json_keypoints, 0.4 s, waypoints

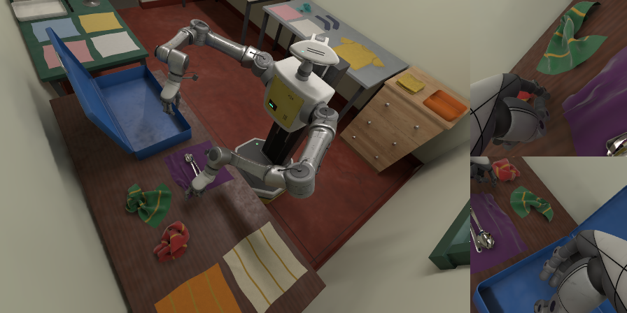R 620 -259 972, -8 -3 -100, 90 42 -9, 26, tips 15 29 134, 26 72 135, 7 72 135, -10 43 72. L 709 140 815, 3 21 -98, -100 -8 -5, 0, tips 27 -85 102, 31 -119 131, 6 -44 71, -11 -40 64. Base. Camera 905 474 1776, -40 -36 -84, -81 58 14
{"right": {"points": [629.7, -255.5, 1092.0, 599.1, -269.0, 974.4, 640.8, -249.5, 970.4], "thumb": [15.1, 29.4, 134.1], "index": [25.8, 71.9, 135.4], "middle": [7.2, 71.8, 135.2], "ring": [-10.4, 43.3, 71.7]}, "left": {"points": [705.6, 115.2, 932.7, 699.3, 139.1, 814.9, 719.2, 140.7, 815.8], "thumb": [27.2, -85.3, 102.1], "index": [31.2, -118.7, 131.2], "middle": [5.6, -43.6, 70.7], "ring": [-11.0, -40.4, 63.7]}, "base": [0.0, 0.0, 0.000]}

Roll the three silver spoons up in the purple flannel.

{"right": {"points": [629.7, -255.6, 1091.9, 599.1, -269.1, 974.4, 640.8, -249.7, 970.4], "thumb": [15.4, 29.8, 134.1], "index": [25.8, 71.4, 135.4], "middle": [7.2, 71.4, 135.1], "ring": [-10.5, 43.8, 71.0]}, "left": {"points": [705.5, 116.9, 958.0, 699.2, 140.9, 840.2, 719.1, 142.5, 841.1], "thumb": [27.3, -85.5, 102.9], "middle": [6.0, -43.3, 69.8], "ring": [-11.0, -40.4, 63.6]}}
